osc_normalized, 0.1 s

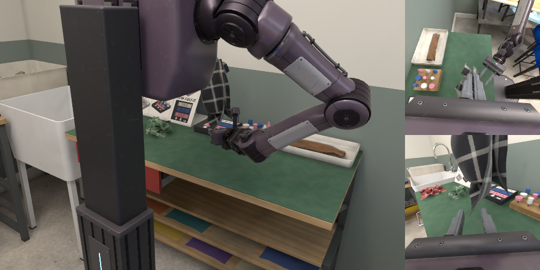R 390 32 963, 53 82 -20, 84 -55 0, 34. L 451 92 1204, 2 -67 -74, -100 -4 0, 2. Base. Camera -546 -568 1404, 76 53 -38, 58 -81 2

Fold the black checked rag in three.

[0.023, 0.031, -0.011, 0.000, 0.000, 0.000, 0.39, 0.000, 0.002, 0.000, 0.000, 0.000, 0.000, 1.00, 0.000, 0.000, 0.000]
